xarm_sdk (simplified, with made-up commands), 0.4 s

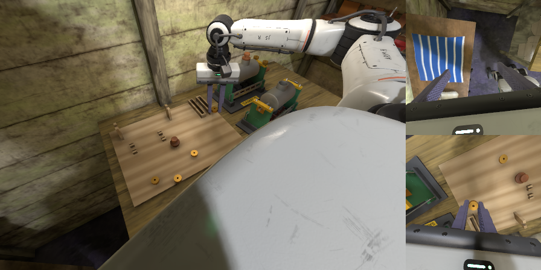R 425 -430 116, 0 0 -100, 71 71 0, 25. L 466 398 295, 0 0 -100, 0 -100 0, 128. Base. Head -46 50. Camera 124 -55 533, 45 -46 -77, -72 -70 0
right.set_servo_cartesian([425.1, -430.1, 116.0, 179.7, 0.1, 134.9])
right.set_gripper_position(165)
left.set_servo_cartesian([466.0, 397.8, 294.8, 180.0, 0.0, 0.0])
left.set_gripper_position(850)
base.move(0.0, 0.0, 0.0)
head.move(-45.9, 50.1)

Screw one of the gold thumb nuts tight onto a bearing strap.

right.set_servo_cartesian([371.1, -489.0, 169.4, 180.0, -0.1, 148.5])
right.set_gripper_position(126)
left.set_servo_cartesian([466.1, 397.5, 295.2, 180.0, 0.0, 0.0])
